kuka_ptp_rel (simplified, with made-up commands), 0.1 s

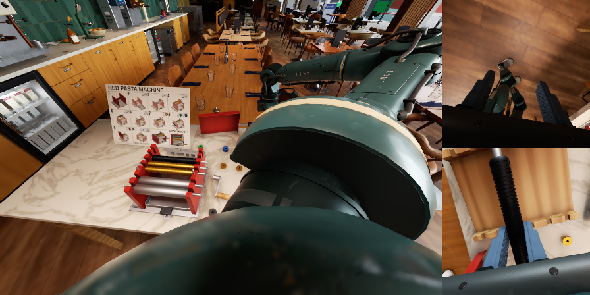R joints 56 114 -77 103 -87 76 -44, 209 -613 173, -12 -9 -99, -57 82 0, 23. L joints 103 105 -89 130 -83 103 -99, 262 422 262, 0 -1 -100, 82 -58 0, 61. Torso joints 490. Base. Head -55 46. Camera 75 -66 569, 40 -57 -72, -82 -57 0

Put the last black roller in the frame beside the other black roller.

R: PTP_REL {A1 -0.19, A2 -1.69, A3 2.91, A4 2.39, A5 -0.26, A6 2.29, A7 4.61}
R: GRIP(0.3)
L: PTP_REL {A1 0.00, A2 0.05, A3 0.00, A4 0.00, A5 0.00, A6 0.00, A7 -0.04}
